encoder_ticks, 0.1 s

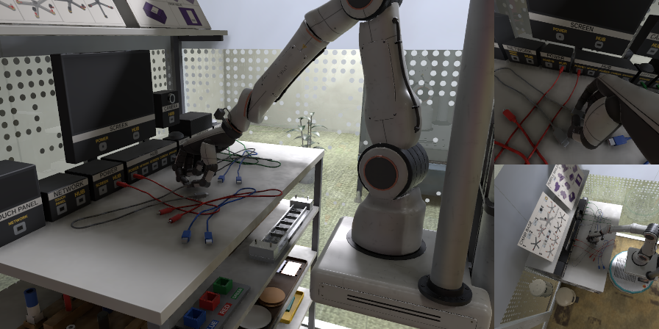R joints 18 6 128 64 28 -67, 594 -30 10, 8 40 -91, 98 -20 -1, 2, tips 24 49 153, 26 83 156, 9 62 96, -14 57 85, -30 57 77. Torso joints 442. Base. Camera 2 884 415, 39 -87 -30, -91 -41 -1
2255,2120,3503,2772,2369,1287,2,24,49,153,26,83,156,9,62,96,-14,57,85,-30,57,77,442,0,0,2048

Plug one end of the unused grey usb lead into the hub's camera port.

2282,2154,3454,2687,2480,1220,0,25,53,152,27,78,154,9,62,92,-14,58,81,-30,58,74,442,0,0,2048
